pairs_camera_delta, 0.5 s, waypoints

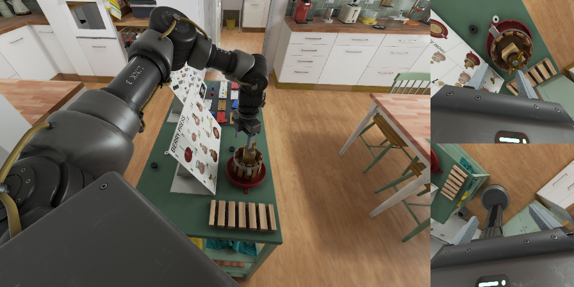R 338 167 174, 0 69 73, 78 45 -43, 110. L 111 -12 733, 0 69 73, 52 62 -59, 60. Base. Head 38 46. Camera 736, 0 -69 -72

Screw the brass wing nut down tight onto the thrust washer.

R: position x=+0 y=+0 z=+0 | L: position x=-11 y=-24 z=+24 rotation rx=-0.3 ry=-11.7 rz=-12.6 | base forward=+0 left=+0 turn_left=+0.0
